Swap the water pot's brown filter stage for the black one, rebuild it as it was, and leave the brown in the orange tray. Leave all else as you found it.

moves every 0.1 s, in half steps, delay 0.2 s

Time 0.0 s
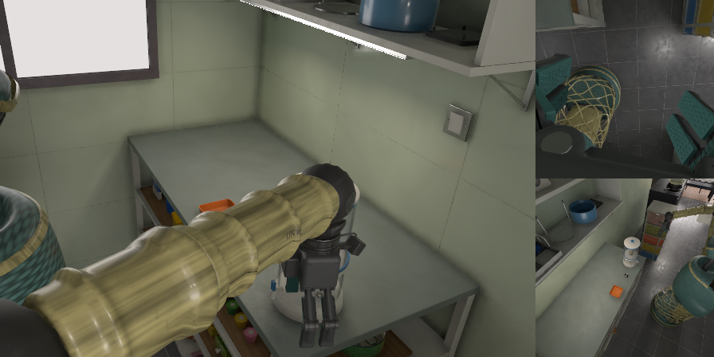C528 R525638398500600500514500401112e459564299

hold
R500496500
R500490500e500490500
R499480502e500480500
R499472502e502470501
R499464502e500462500
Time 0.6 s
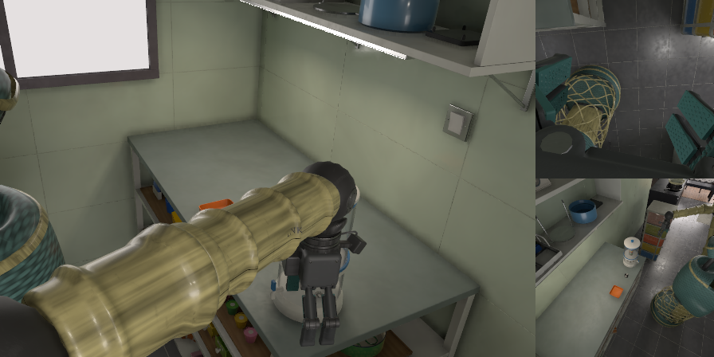C528 R525637398500600500514500401112e459563299

R500454500e500458500
R500448500e497456501
R499450502e497456501
R499456502e500458500
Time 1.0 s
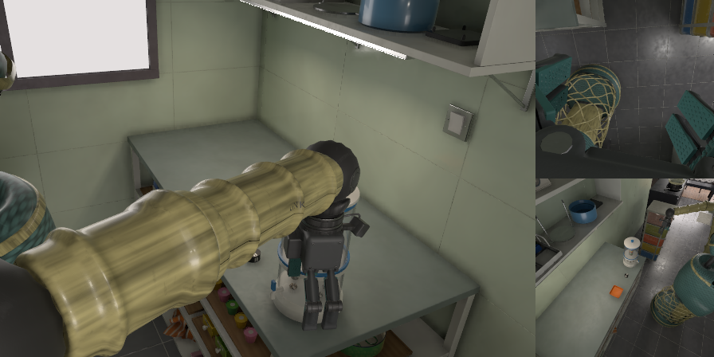C528 R525628398500600500514500401112e459556299

R499456502e500458500
R500460500e500458500
R500460500e500458500
R500458500e500458500
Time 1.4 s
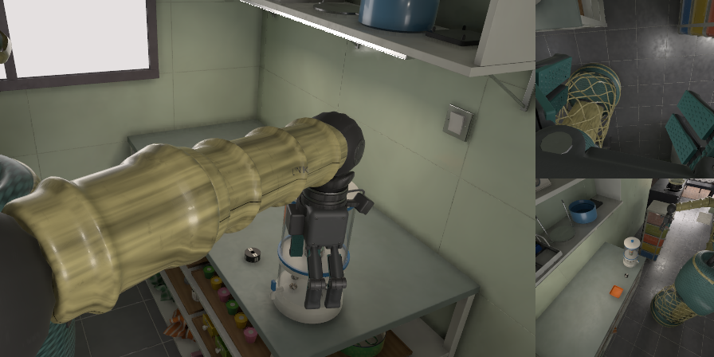C528 R525618398500600500514500401112e459546299

R499458502e500458500
R499458502e500458500
R499460502e500458500
R500458500e500458500
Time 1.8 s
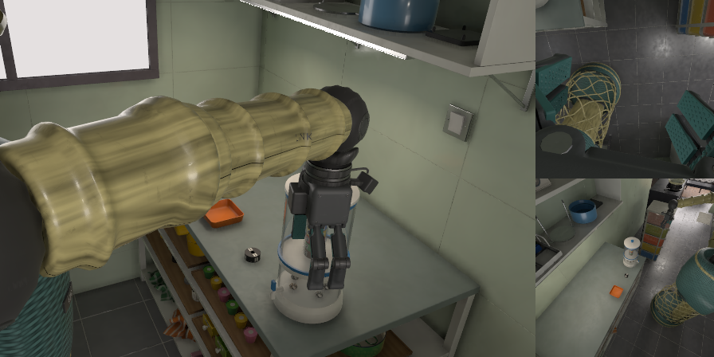C528 R525609398500600500514500401112e459537299

R500456500e500458500
R500458500e500458500
R499460502e500458500
R499458502e500458500
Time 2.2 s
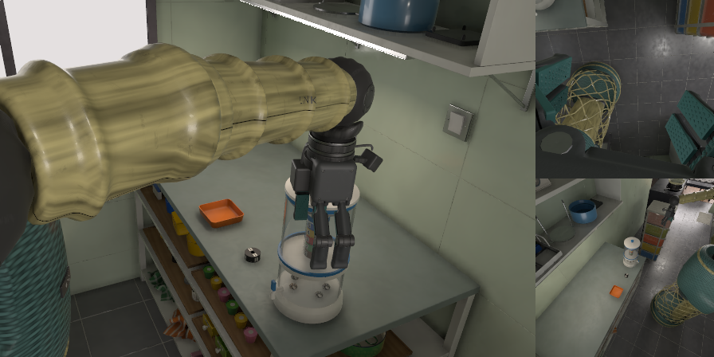C528 R525599398500600500514500401112e459528299

R499458502e500458500
R499458502e500458500
R500458500e500458500
R500456500e500458500
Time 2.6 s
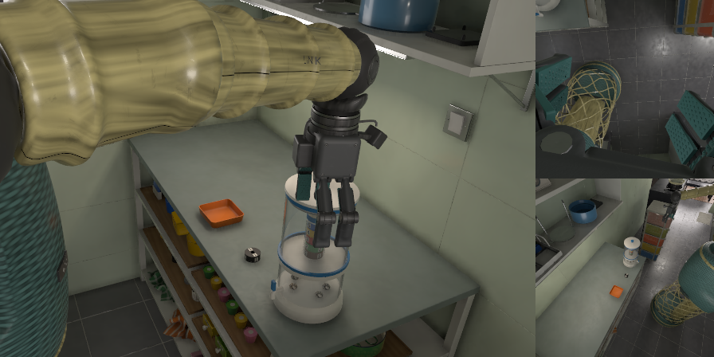C528 R525591398500600500514500401112e459519299

R499458502e500458500
R499460502e500460500
R499462502e501462498
R500468500e503462499
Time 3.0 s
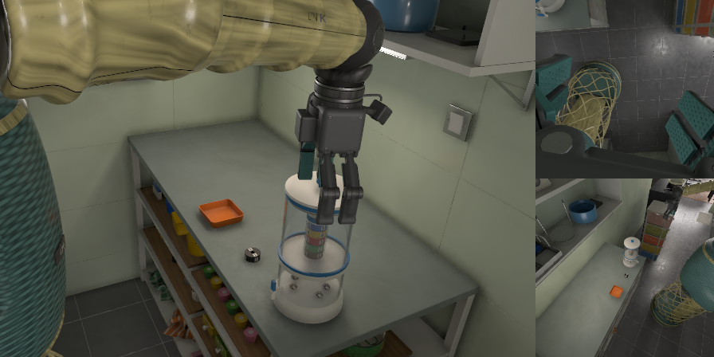C528 R525581398500600500514500401112e459510299

R500478500e503470499
R500488500e503484499
hold
hold
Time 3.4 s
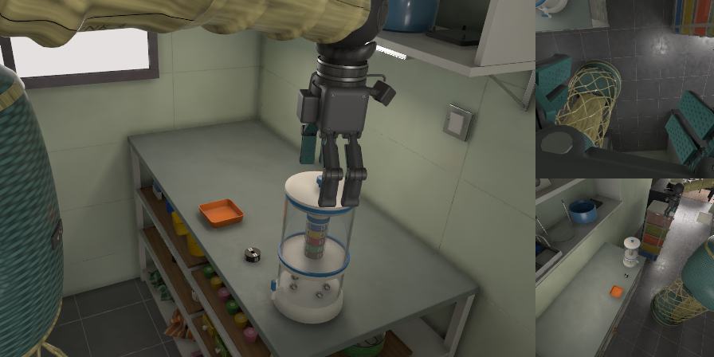C528 R525576398500600500514500401112e459502299

hold
hold
B500500501
B500500506
B500500512
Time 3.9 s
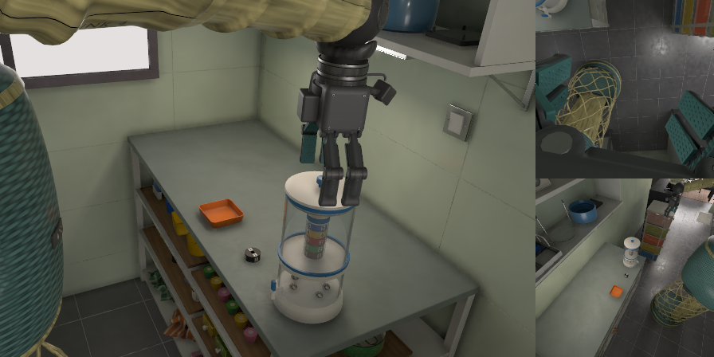C528 R525575398500600500514500401112e459501299

B500500519
B500500526
R500500504 B500500533
B500500540
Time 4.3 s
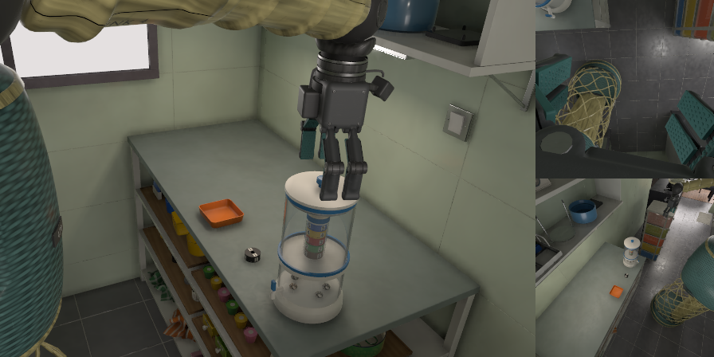C528 R525575403500600500517500401112e463501302

R498498504 B500500546
R498498503 B500500551
B500500556
B500500562
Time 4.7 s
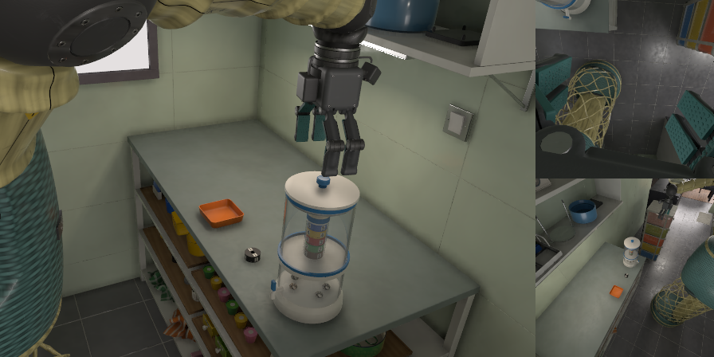C528 R526575422500600500529500404112e476501314

R500500503 B500500566
B500500570
B500500574
B500500578
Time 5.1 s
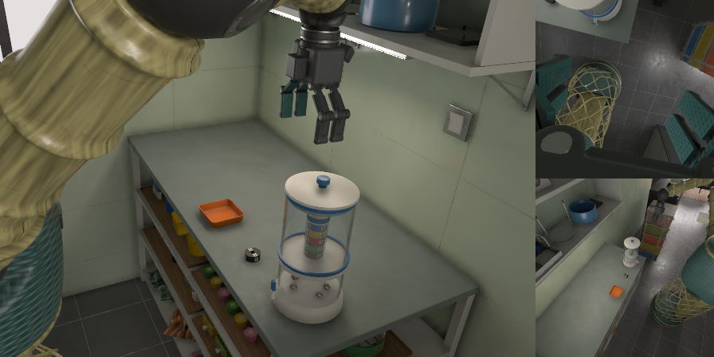C528 R522575450500600500545500411112e492501336

R497498503 B500500580
B500500582
B500500584
B500500585
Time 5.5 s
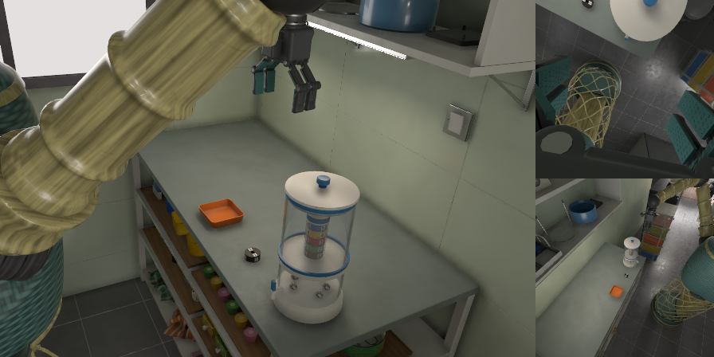C528 R510575485500600500565500424112e507501367

B500500585
B500500585
B500500584
B500500582
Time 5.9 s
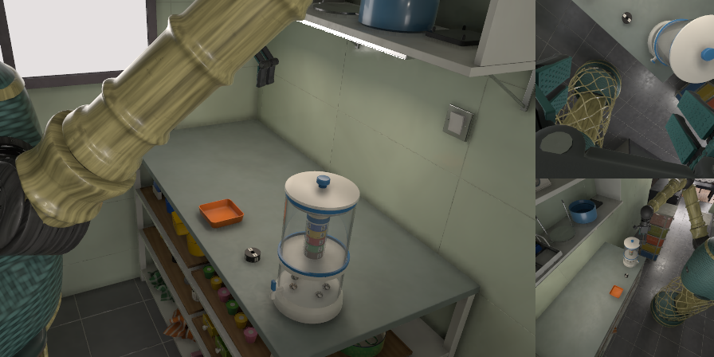C528 R487575519500600500582500443112e515501404

B500500580
B500500578
B500500575
B500500572
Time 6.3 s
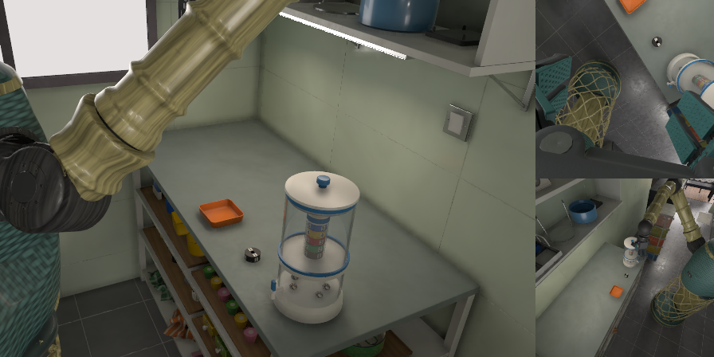C528 R458575546500600500594500465112e513501441

B500500568
R500500498 B500500563
B500500558
B500500553
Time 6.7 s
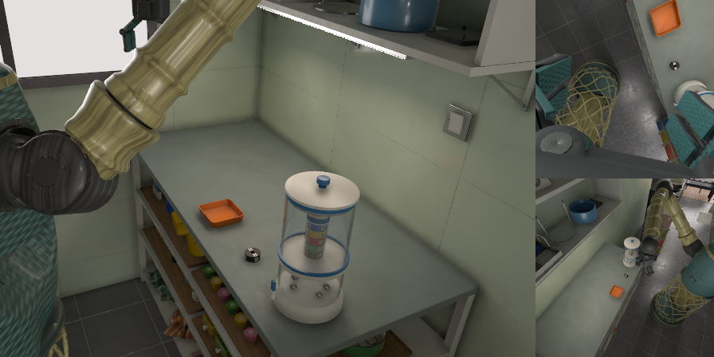C528 R428575562500600500599500486112e504501472

B500500547
B500500541
B500500535
R503498499 B500500529
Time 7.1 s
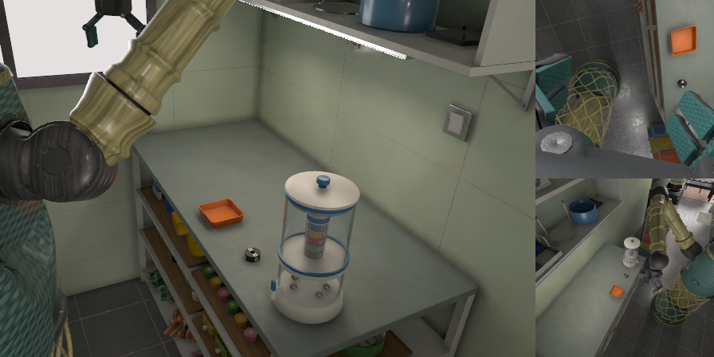C528 R403575570500600500600500502112e493501493

B500500522
B500500515
R501500498 B500500507
hold
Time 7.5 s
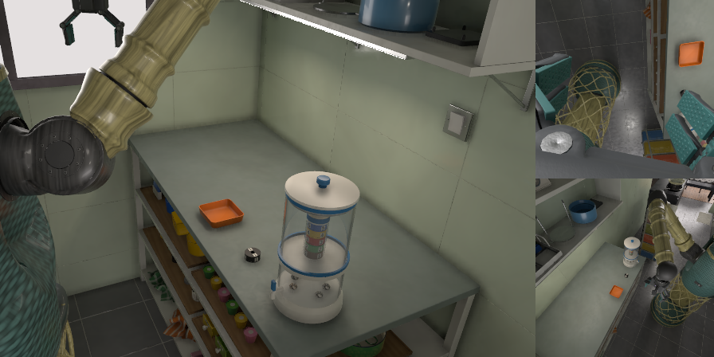C528 R389575573500600500599500511112e486501504

hold
hold
hold
hold
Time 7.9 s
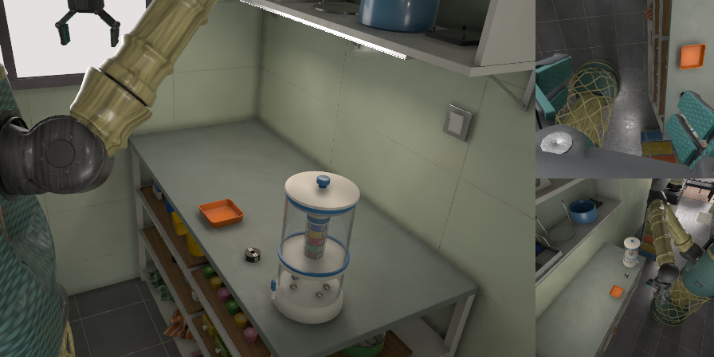C528 R388575573500600500599500512112e485501506

B502500500
B507500500
B514500500
B521500500
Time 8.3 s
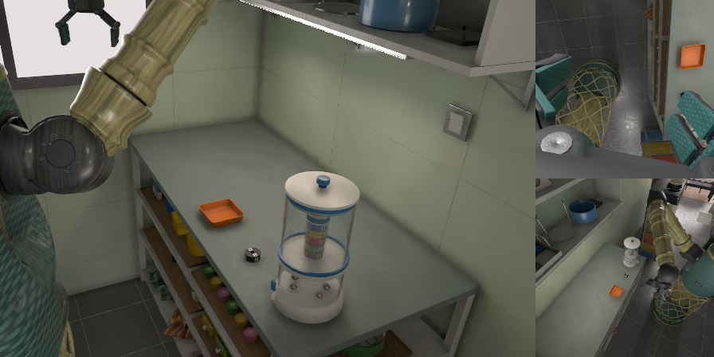C528 R388575573500600500599500512112e485501506

B528500500
B535500500
B542500500
B548500500
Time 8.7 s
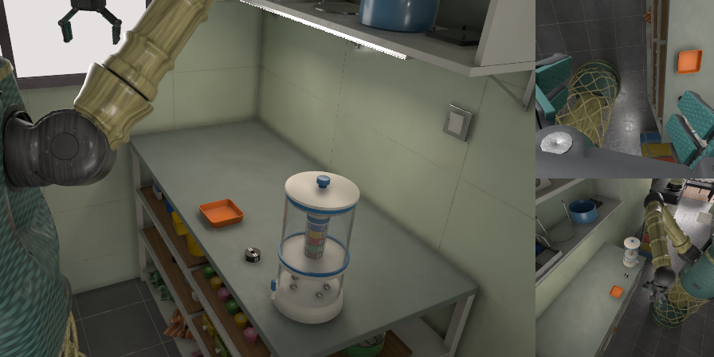C528 R387575581500600500599500512112e484501514

B552500500
B557500500
B561500500
B564500500
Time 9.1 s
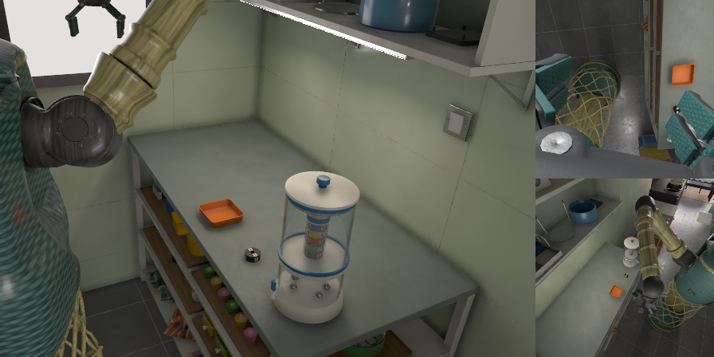C528 R384575601500600500599500512112e482501534

B567500500
B568500500
B569500500
B568500501
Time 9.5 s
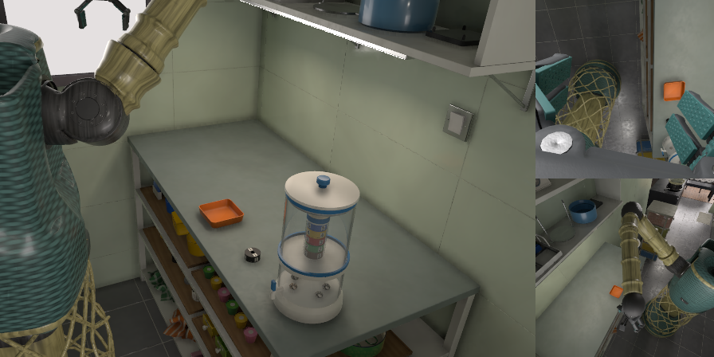C528 R381575629500600500599500512112e478501562

B567500501
B565500500
B562500500
B558500500
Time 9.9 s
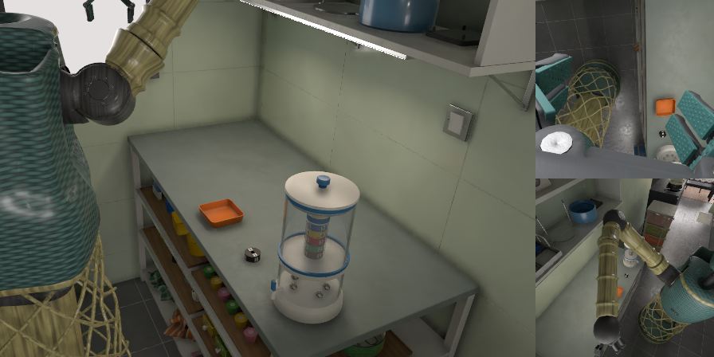C528 R377575658500600500599500512112e475501591

B554500500
B550500500
B544500500
B538500500
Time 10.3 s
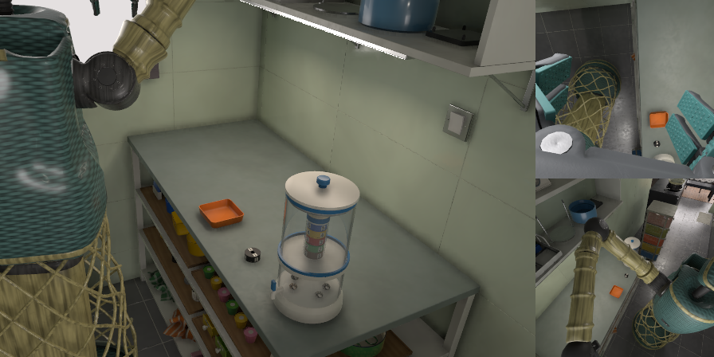C528 R374575683500600500599500512112e471501616

B531500500
B524500500
B517500500
B509500500
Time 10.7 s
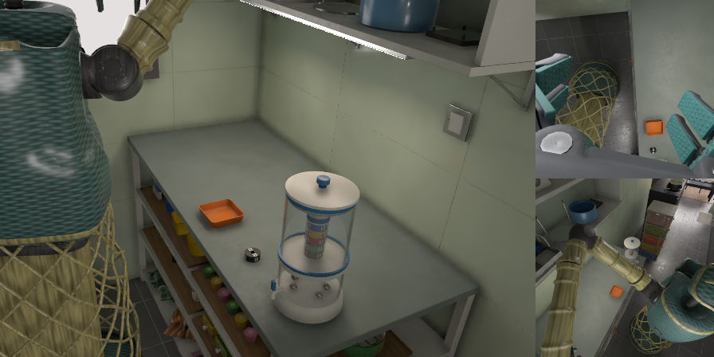C528 R372576700500600500599500512112e469501633

B503500499
B500500494
B500500486
B500500478
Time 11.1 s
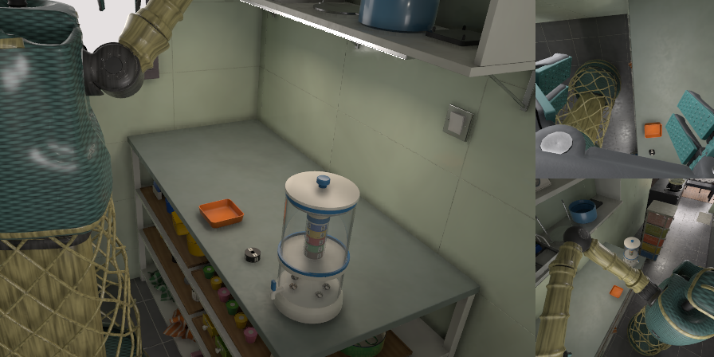C528 R371576705500600500599500512112e469501638

R502500501 B500500471
R503500499 B499500463
B499500456
R501498496 B500500450
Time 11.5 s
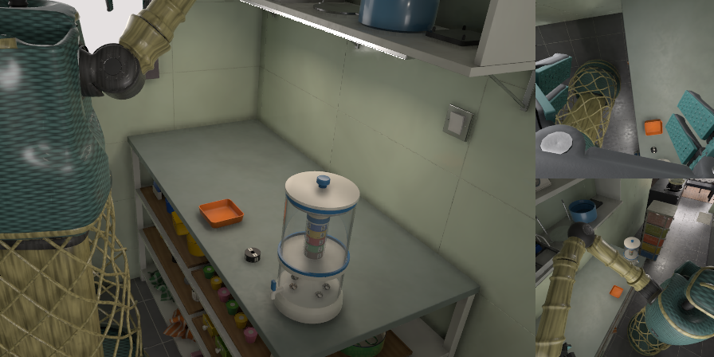C528 R381576704500600500600500506112e474501630

B500500444
B500500438
B500500433
R500498496 B500500428
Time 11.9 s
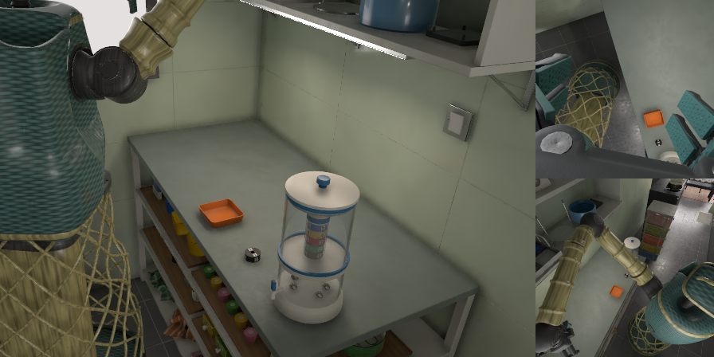C528 R404575697500600500600500492112e485501611

B500500424
B500500422
B500500419
B500500417
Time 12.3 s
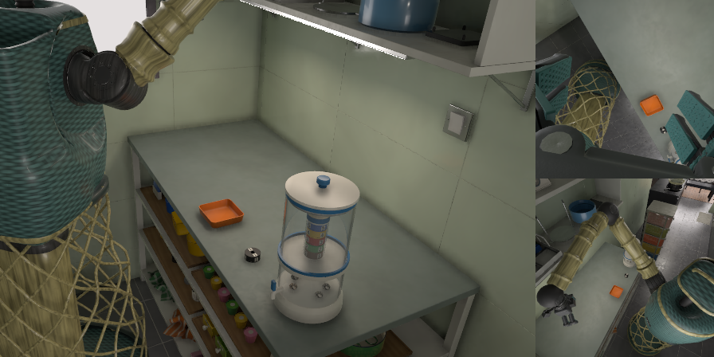C528 R435575682500600500596500471112e496501581

B500500416
B500500416
B500500417
B500500418
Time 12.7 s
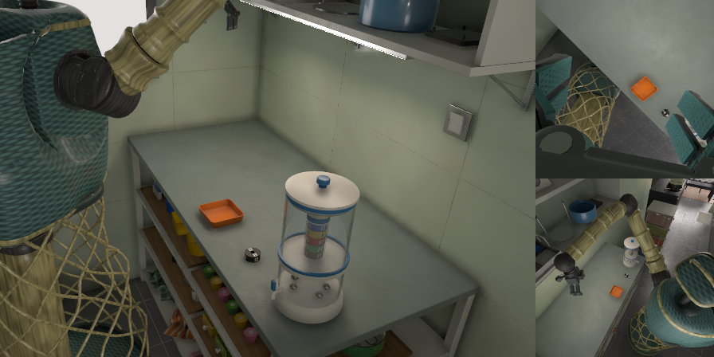C528 R465575657500600500585500448112e500501544

B500500419
B500500422
B500500425
B500500430
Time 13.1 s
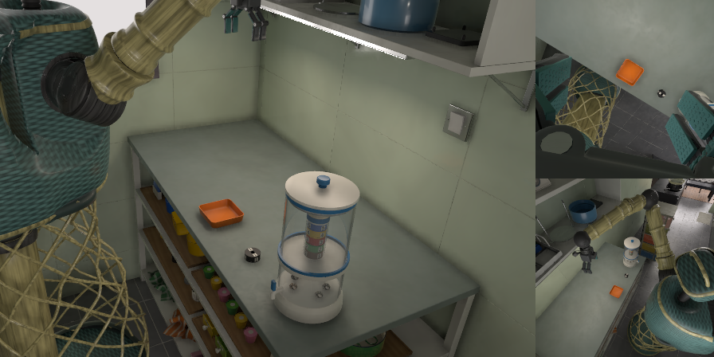C528 R489575626500600500570500428112e494501508

B500500434
B500500440
B500500445
R499500504 B500500451
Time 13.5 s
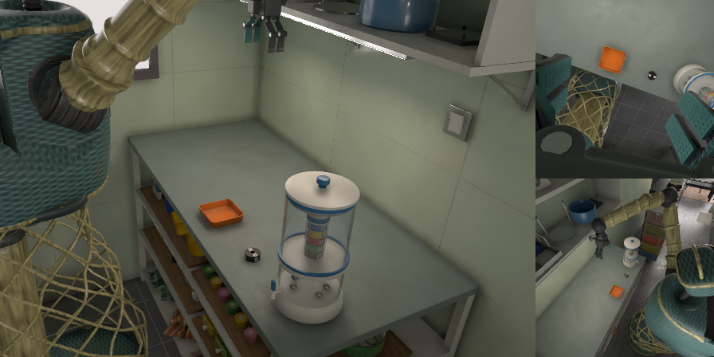C528 R502575595500600500553500415112e482501478

B500500458
B500500466
B500500473
B500500480
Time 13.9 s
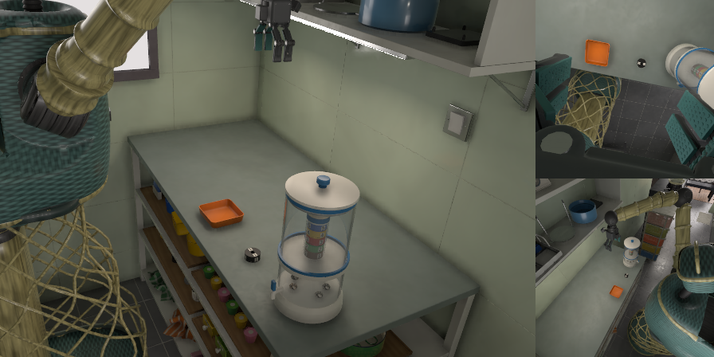C528 R508575572500600500540500408112e470501459

R500500503 B500500488
R499500504
hold
hold
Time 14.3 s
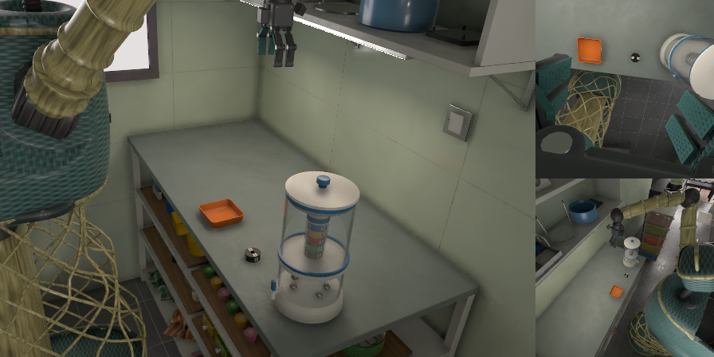C528 R509575562500600500534500406112e465501452

hold
hold
E497501
E479507
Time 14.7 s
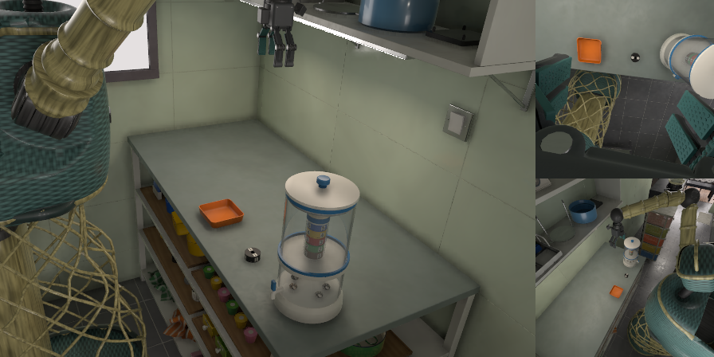C528 R509575562500600500534500406112e465501452

E449517
E416528
E393535
E388537
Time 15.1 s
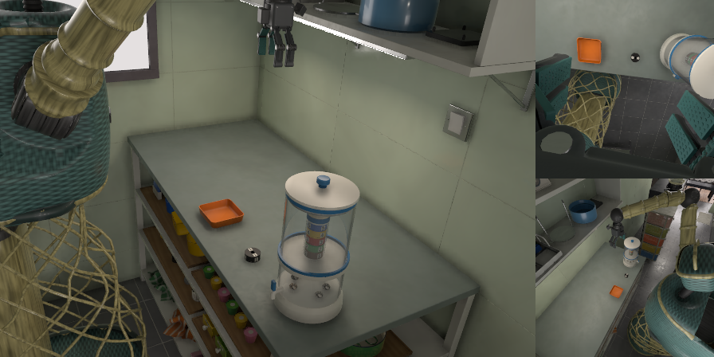C528 R509575562500600500534500406112e465501452

E402532
E432522
hold
hold
